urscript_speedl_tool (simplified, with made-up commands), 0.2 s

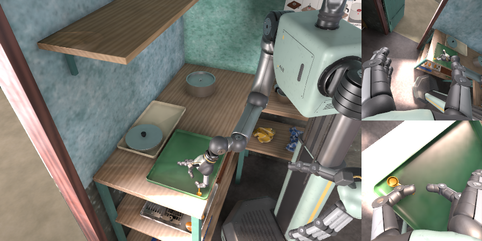R 18 993 748, -45 89 -5, -52 -21 83, 20, tips 0 -21 129, 23 100 131, 0 16 130, -23 103 129. L 227 501 322, -72 64 29, 14 -27 95, 126, tips 0 76 145, 23 -74 147, 0 -74 147, -23 -74 147. Base. Camera 1026, -3 65 76, 100 4 0

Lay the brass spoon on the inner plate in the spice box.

right: speedl(in_tool([0.028, -0.018, -0.007, 0.22, 0.10, -0.36]), a=5)
right: rq_move(184)
right: set_thumb([0.000, -0.037, 0.004])
right: set_index([0.000, 0.000, 0.000])
right: set_middle([0.000, 0.033, -0.001])
right: set_ring([0.000, 0.000, 0.000])
left: speedl(in_tool([0.000, 0.000, 0.000, 0.00, 0.00, 0.00]), a=5)
left: rq_move(0)
left: set_thumb([0.000, 0.000, 0.000])
left: set_index([0.000, 0.000, 0.000])
left: set_middle([0.000, 0.000, 0.000])
left: set_ring([0.000, 0.000, 0.000])
set_base([0.000, 0.000, 0.00])
